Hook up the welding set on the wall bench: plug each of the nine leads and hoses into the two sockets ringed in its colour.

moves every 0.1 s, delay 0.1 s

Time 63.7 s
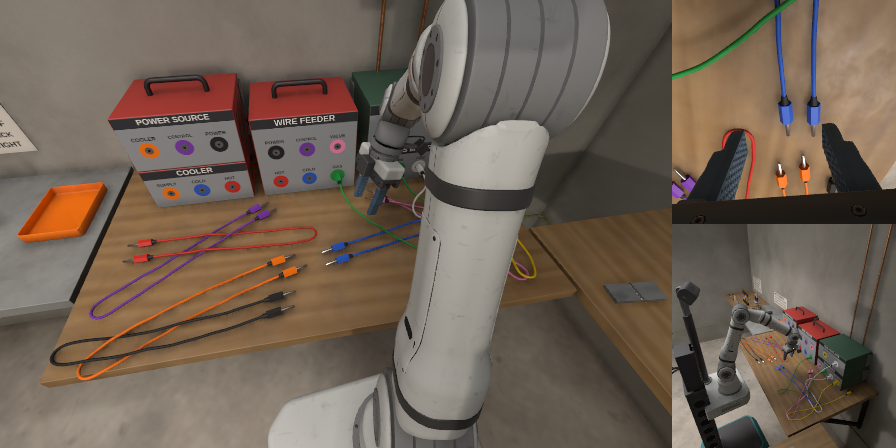C546 R515620385474596489539500408048e526515313 E485547

R475553488494500513500
R476549489494500512500
R479539491496500509500
R484530493498500506500
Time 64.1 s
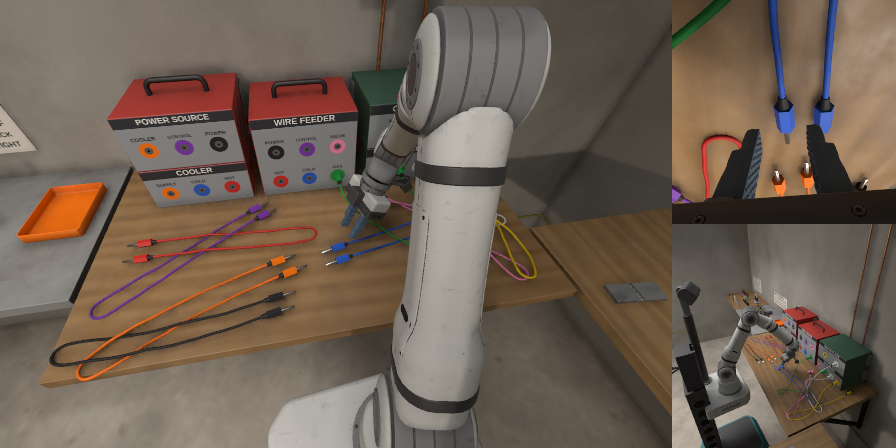C546 R504642380457588481540499408034e526522327 E485547

R489520495
R493514496
R496506498
hold
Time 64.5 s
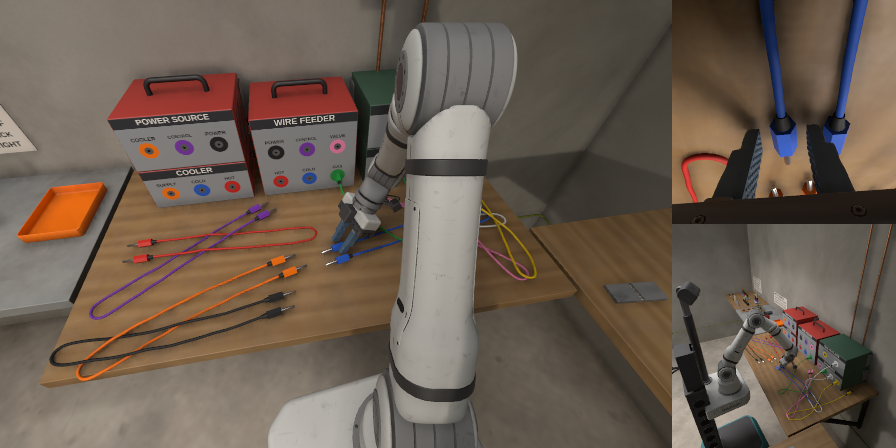C546 R500648379455587480540500408034e525525331 E485547

hold
R500500500500500501466
R500500500
hold
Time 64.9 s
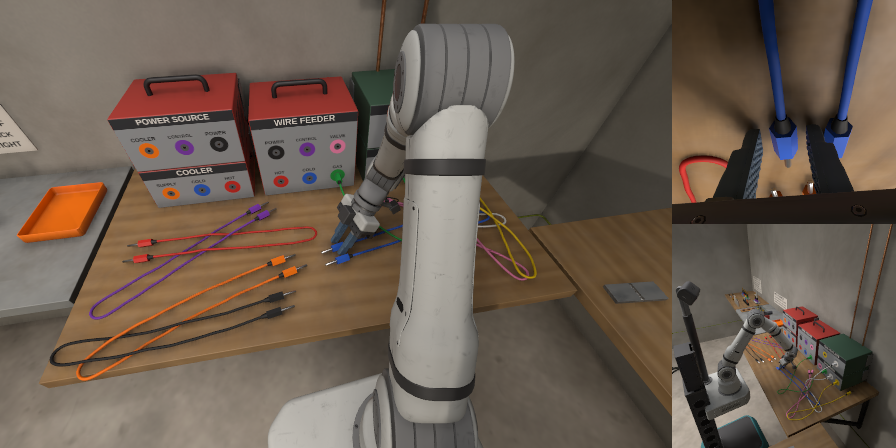C546 R500648379454587481540500408020e526525331 E485547

hold
hold
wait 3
R502494501500501500500
R504487502499503500500
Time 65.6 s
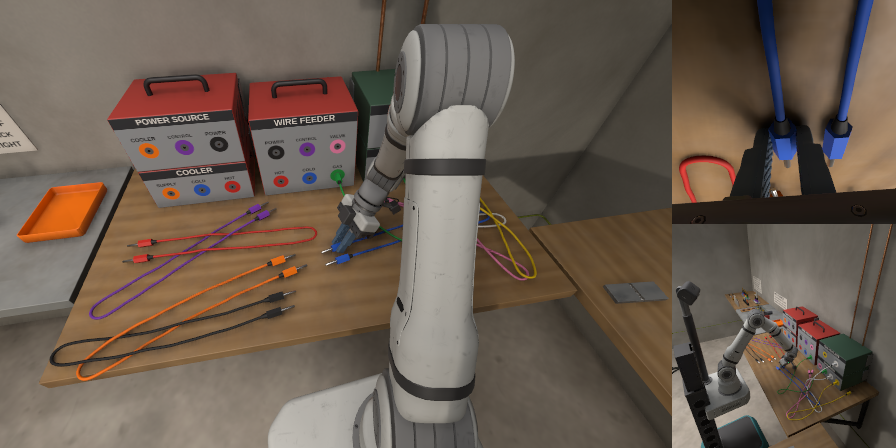C546 R500648379454587481540500408018e526524330 E485547

R506477504499510500500
R506470505500517500500
R504466506500524500500
R500468507500528500500
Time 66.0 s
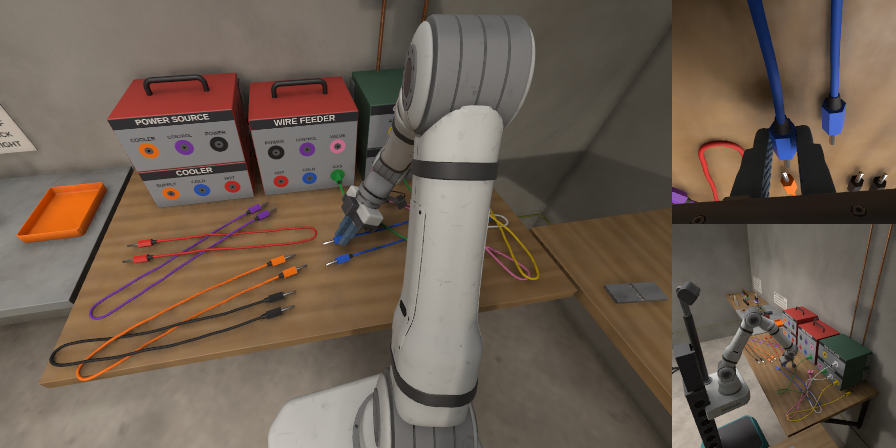C546 R502639380452587488524500403018e527519321 E485547

R493476514500531500500
R488485520500531500500
R483493527500531500500
R480498531500531500500
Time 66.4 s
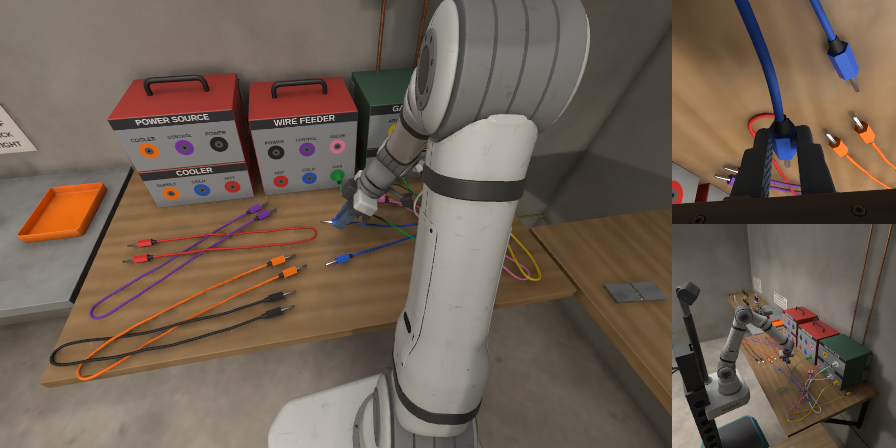C546 R499630388452587511477500403018e525515313 E485547

R479499532500531500500
R480499532500531500500
R481499532501531500500
R481500532501531500500
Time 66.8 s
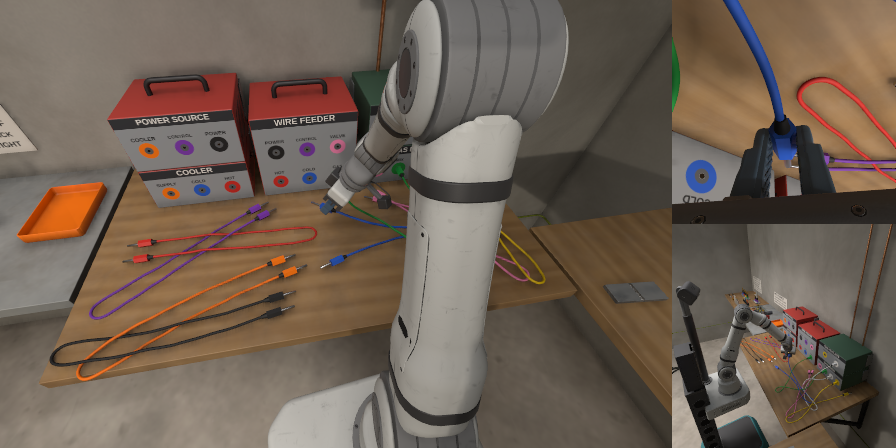C546 R492630400459587528443500418018e520516314 E485547

R482501529500529500500
R484501527500528500500
R488503521500524500500
R493506514500520501500
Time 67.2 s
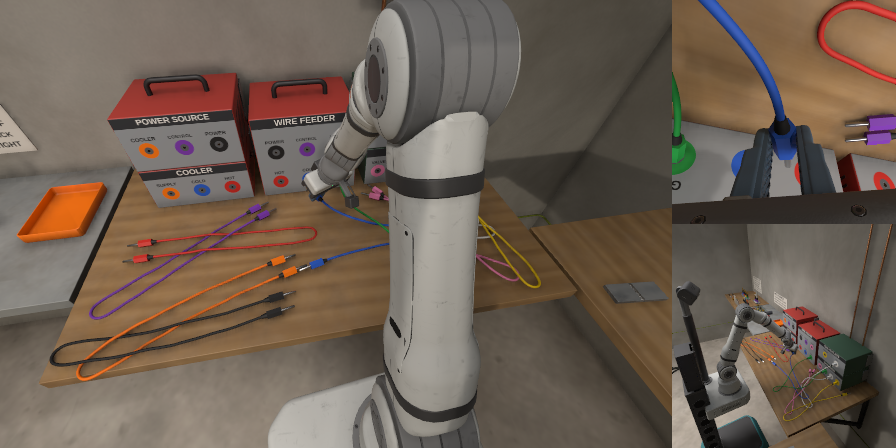C546 R485631412475587543414501449018e515518318 E485547

R497508509500517501500
R498509508500517500500
R497510512500517500500
R497512517500518500500
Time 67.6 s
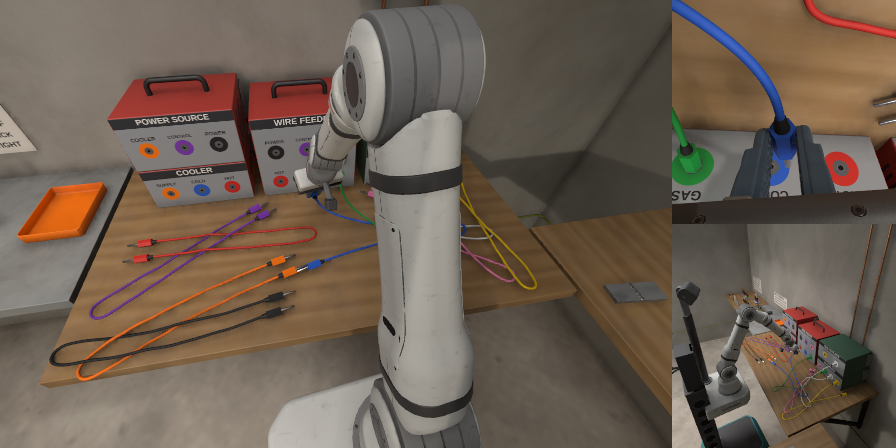C546 R483633416484586548405501467018e511520321 E485547

R499512519500515501500
R499508516501509500500
R499504510
R500501504500501500500
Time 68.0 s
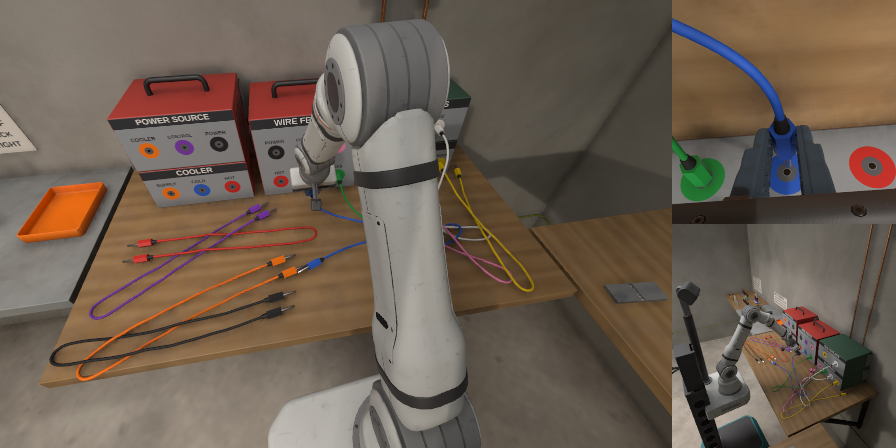C546 R482638423492586550401501483018e508524327 E485547

R500500501
hold
hold
R499499506500501500500
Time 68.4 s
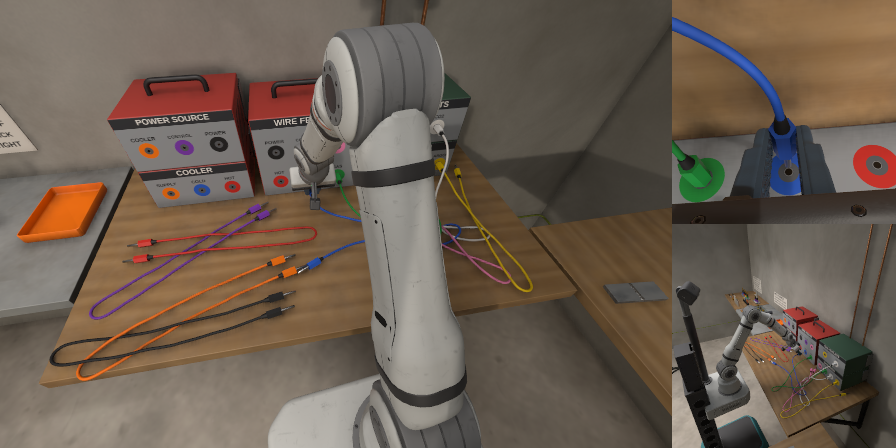C546 R483638423492586550401500483018e508524327 E485547

R498499513
R497500518
R496500518
R497499517
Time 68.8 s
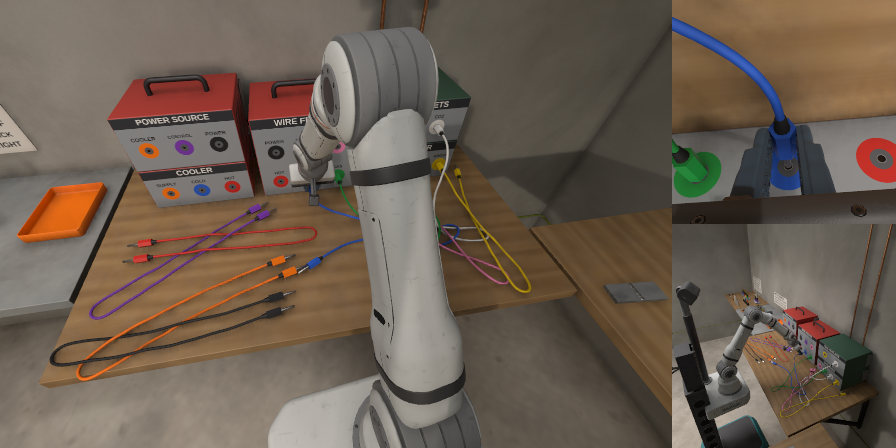C546 R482638428492586550401500484018e507527331 E485547

R497499517
R496499521
R496499522502501501500
R496500521
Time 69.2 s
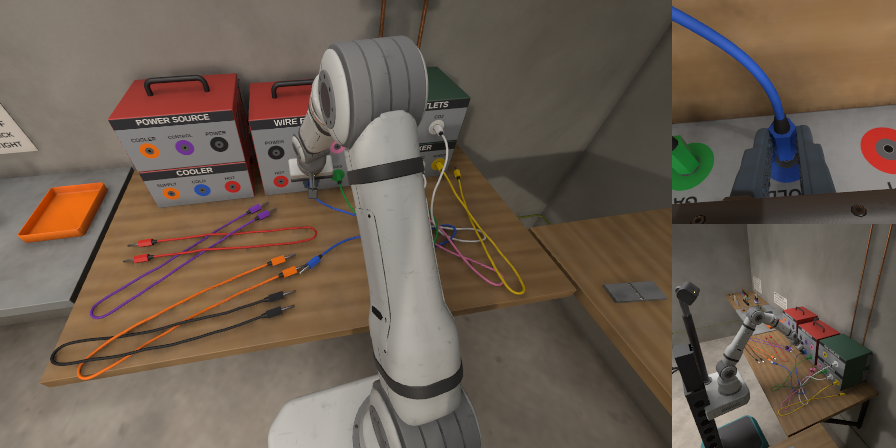C546 R481638433493588548401501484018e506529336 E485547

hold
hold
hold
R499499505
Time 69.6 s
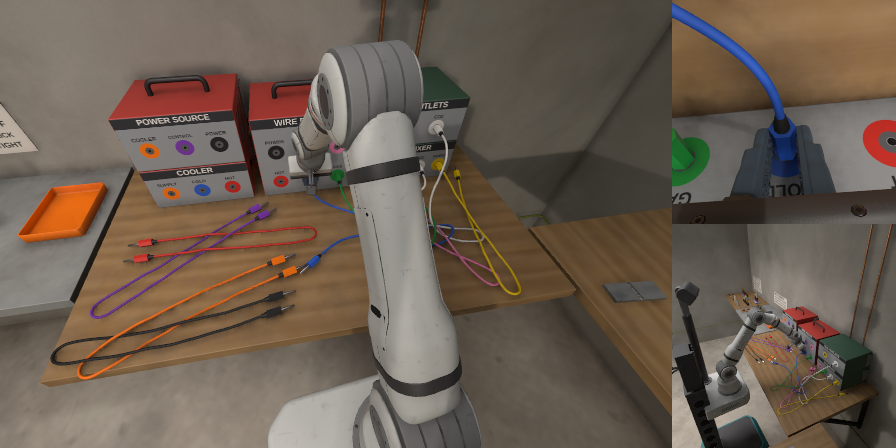C546 R481638434493588548401500485018e506530336 E485547

R500499499
R500499498
hold
R500499498
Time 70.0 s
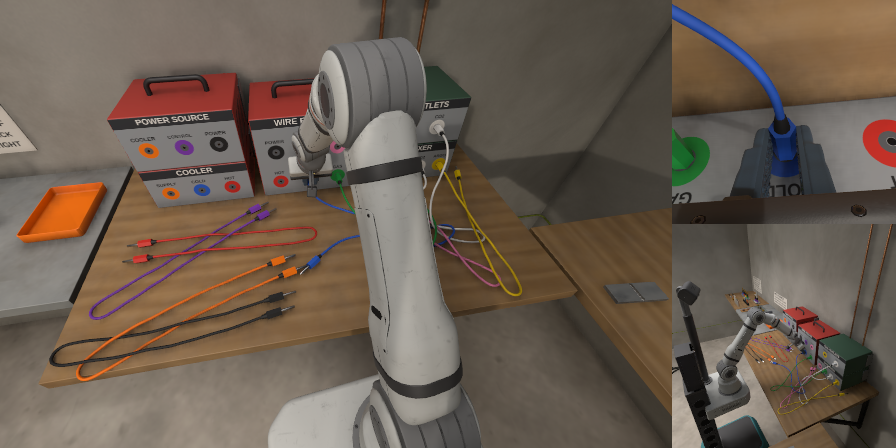C546 R481638433492586550401500484018e507529334 E485547

hold
hold
R500499499500500500500
hold
hold
hold
R500499500
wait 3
R500500500500500500516
hold
hold
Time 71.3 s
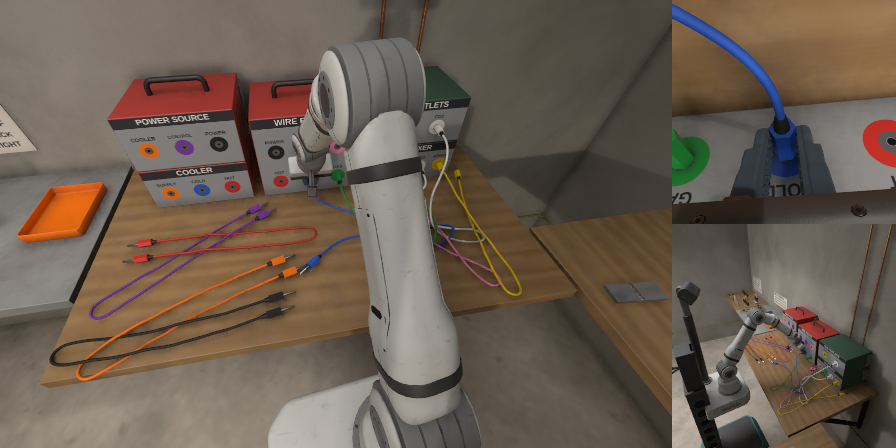C546 R481638434492587549401500484018e507529334 E485547

hold
hold
hold
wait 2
R500498499
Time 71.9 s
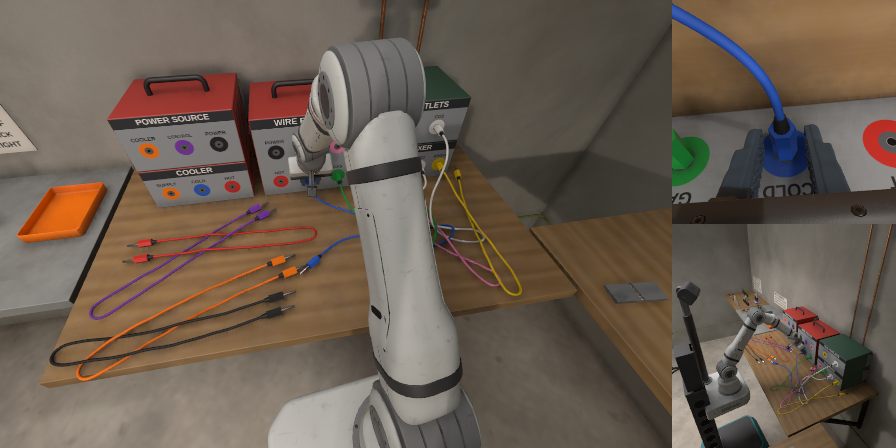C546 R481638434492587549401500484034e507529334 E485547

R500492496
R502484493499497500500
R508476490498491499500
R517472488496484499524
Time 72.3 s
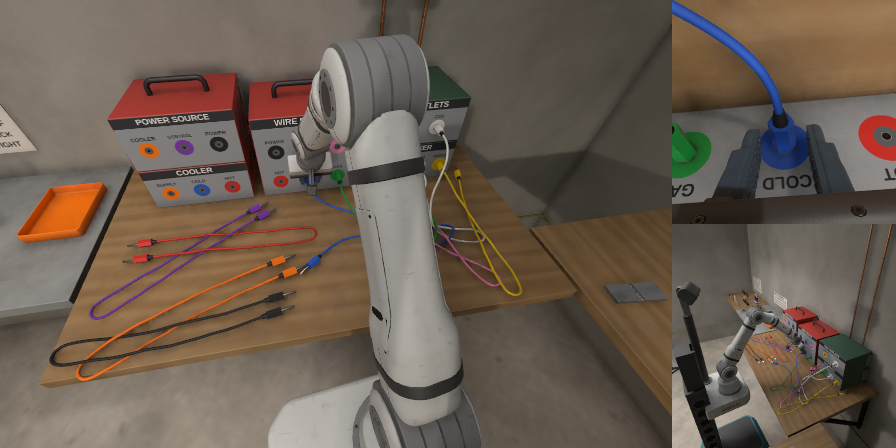C546 R481634432491587549402500482034e509526330 E485547

R531476489495479498500
R543482491494476498500
R553487492494474497500
R558488492495473497500
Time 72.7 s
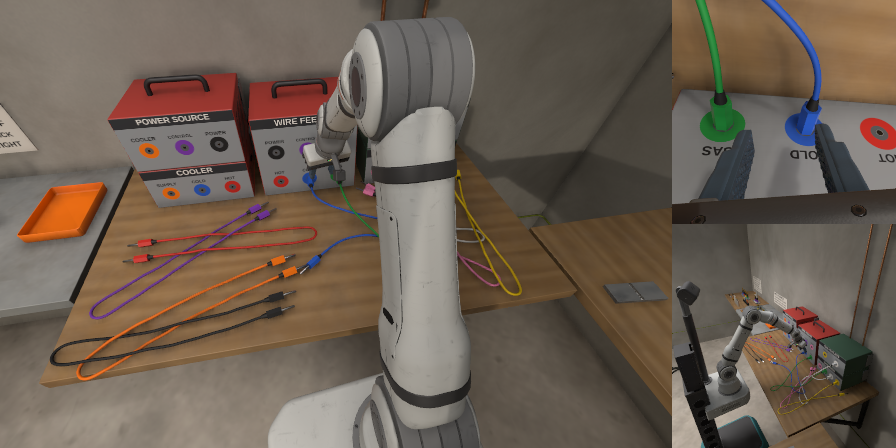C546 R495625427481590538411501455055e519522326 E485547

R561487492495472496500
R562488492495472495500
R562488492495473494500
R562488492496473494500
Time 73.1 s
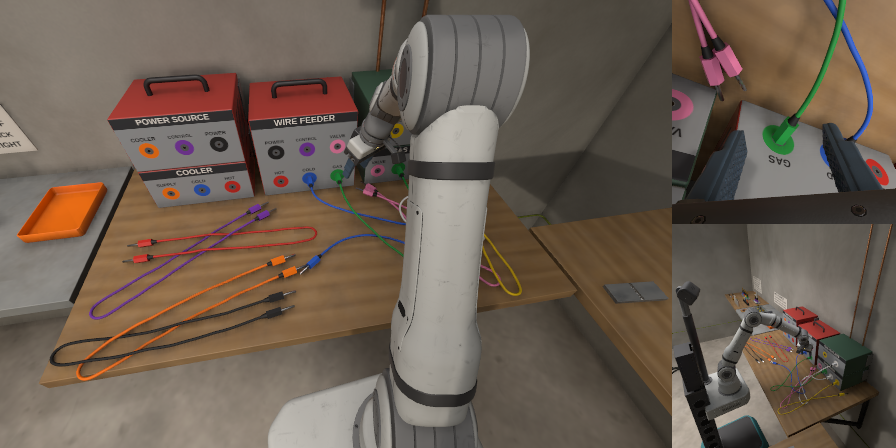C546 R519620423474594523434500425058e529522327 E485547

R562488492497473494500
R561489493497474494500
R550491494498480495500
R535493496499486496500
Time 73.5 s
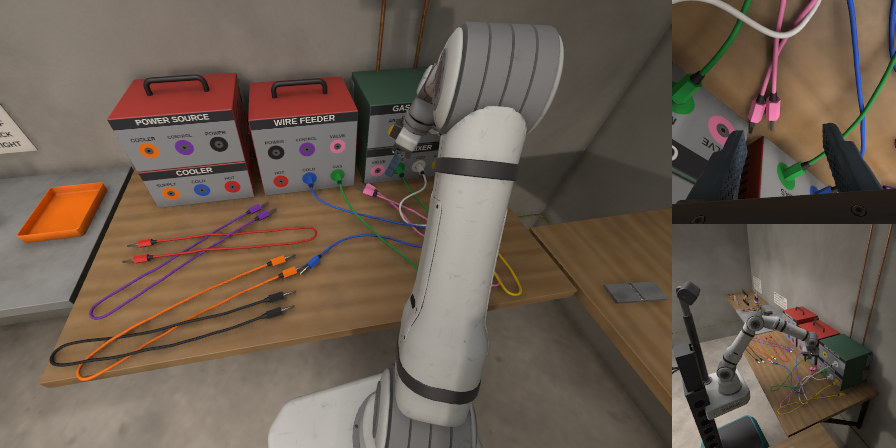C546 R546615420476597508467500406058e538525330 E485547

R518497497
R507498499500497499500
hold
hold
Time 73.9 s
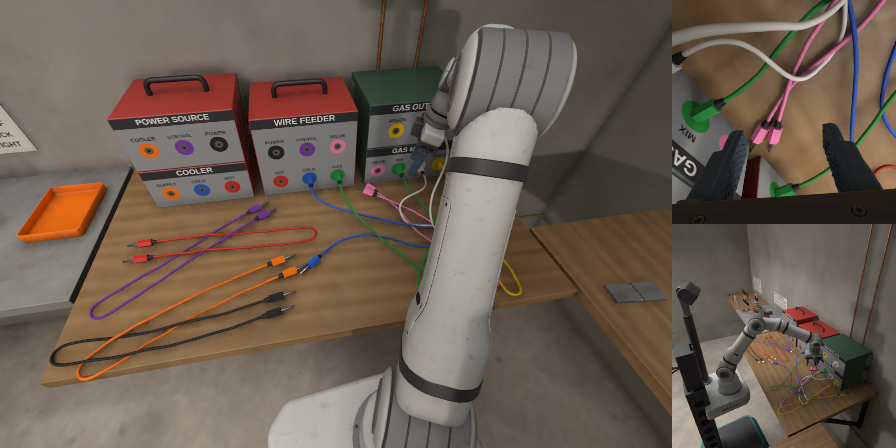C546 R551614419477597506474500404058e540526330 E485547

hold
R496502502500505500484
R491505503500510501500
R485509506500517502500
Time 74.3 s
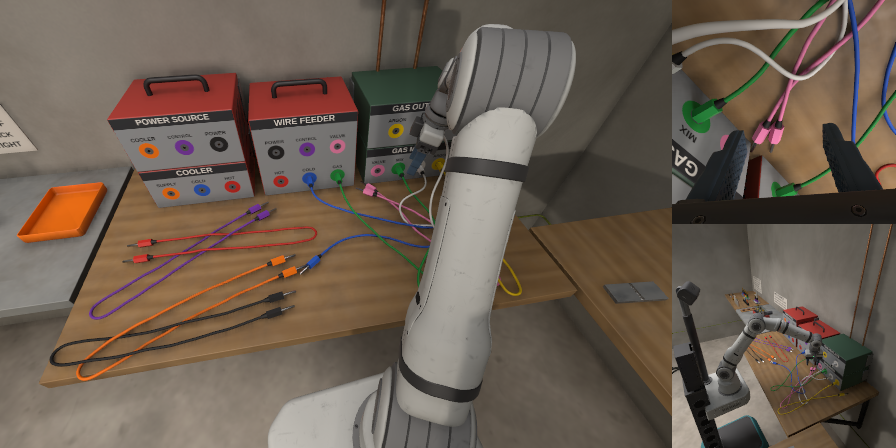C546 R549615420477597508468500405050e539526330 E485547

R481512508501524502500
R479513510502528502500
R478513509502529502500
R478513509502529502500
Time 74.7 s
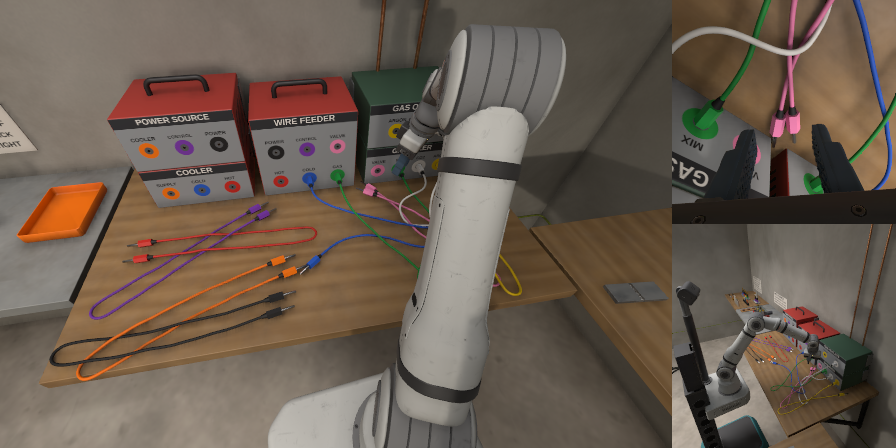C546 R541620423479596518437501423042e536525329 E485547

R479513509502528502500
R483510508501523502500
R488507506501516501500
R494504503
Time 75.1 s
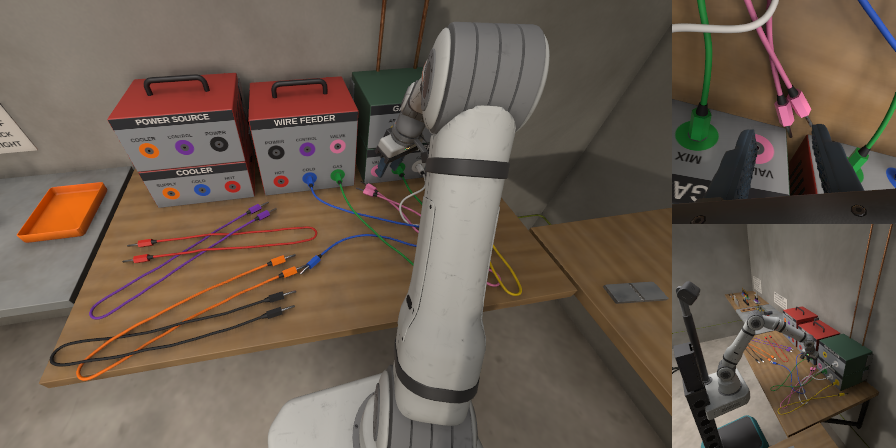C546 R534625427484595526415500447042e532524330 E485547

hold
hold
hold
R500500500500501500500
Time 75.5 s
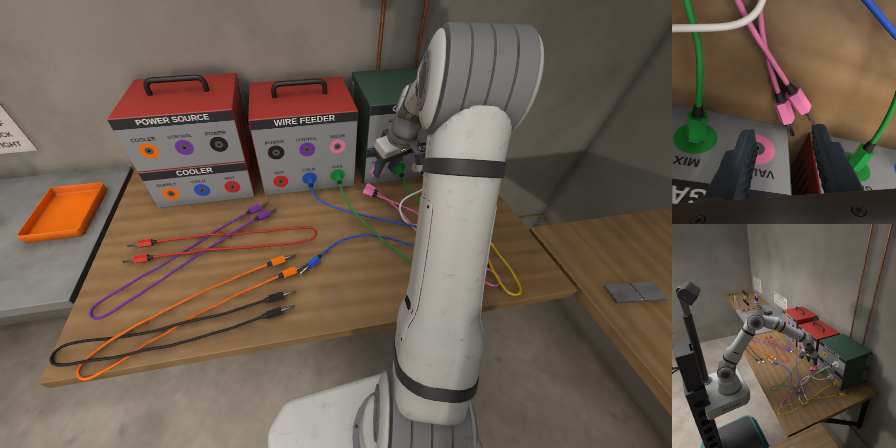C546 R534625427485595526415501448042e532524330 E485547

R500501500501500501471
R495507502503499502500
R489515504505497504500
R479527509510495507500
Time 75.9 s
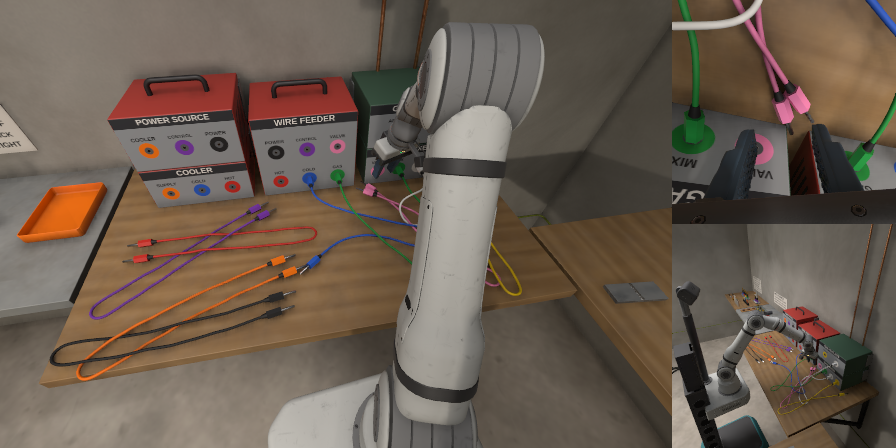C546 R532628428482594529415500447033e532525330 E485547

R473535512514493510500
R474535513515493510500
R478531513513494510500
R484525513509496507500
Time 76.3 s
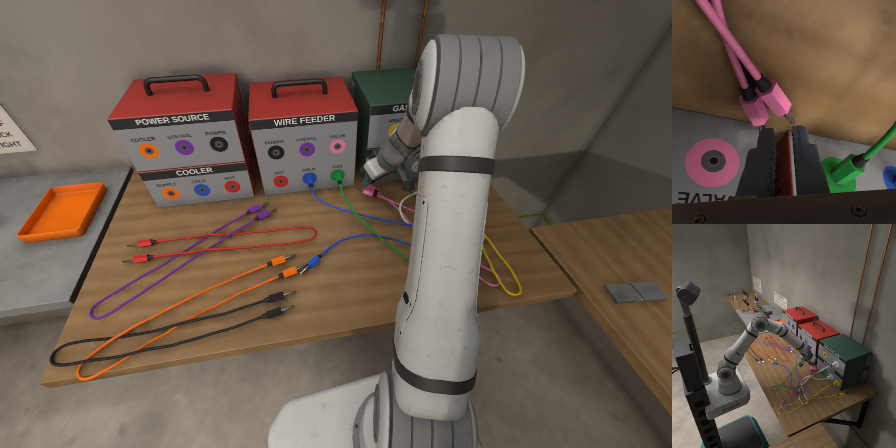C546 R522641433467584543420500439013e532530337 E485547

R489520512506498504500
R492514509503499502500
R494511506
R497506504
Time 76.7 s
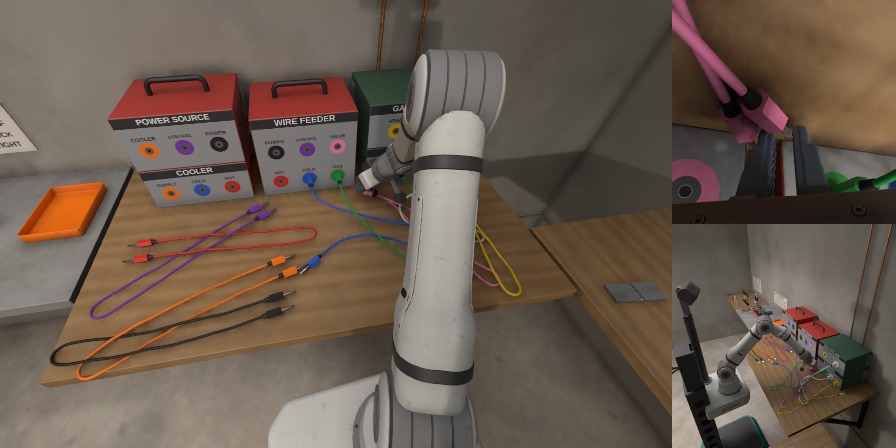C546 R518648437463580547422500438013e532534343 E485547

hold
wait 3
R500499499500500500487
hold
R500500500
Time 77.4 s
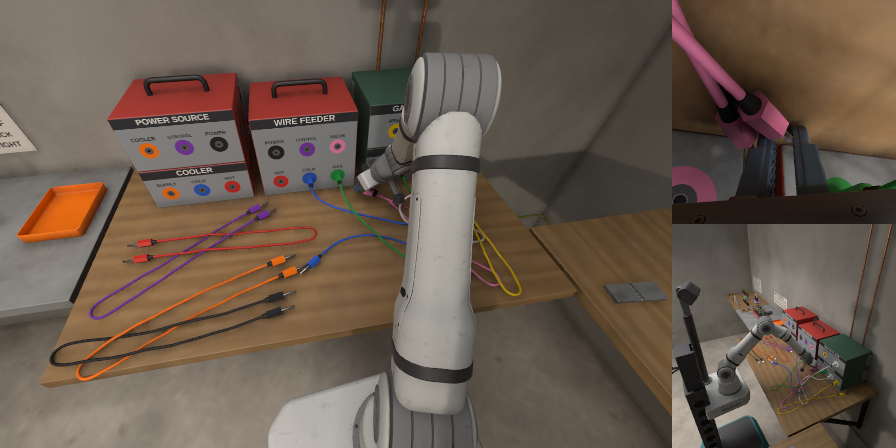C546 R518648437463580547422500438012e532535343 E485547

hold
hold
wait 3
R500500499
R500500496500499500500
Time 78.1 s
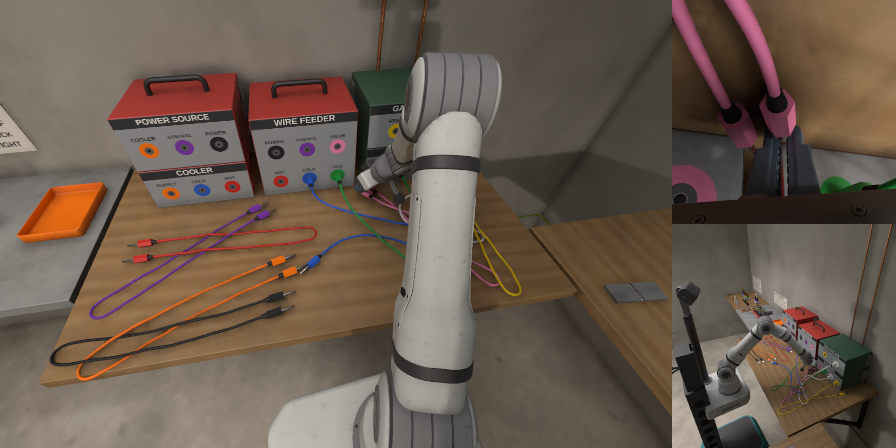C546 R518648437463580547422500438005e532535343 E485547

R500500492500498500500
R500499486500493500500
R500499481500487500500
R500499478500482500500
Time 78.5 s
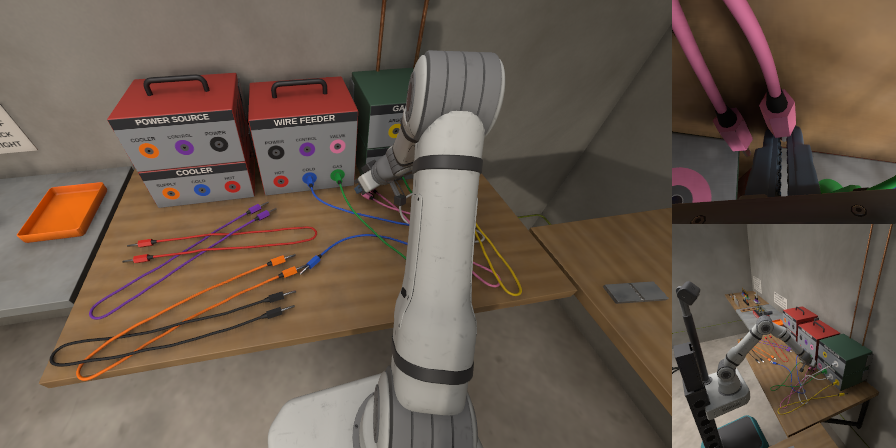C546 R518648432459580543428500431005e533533342 E485547

R500500479500480500500
R500500483500483500500
R500500487499488500531
R500499493499493500500
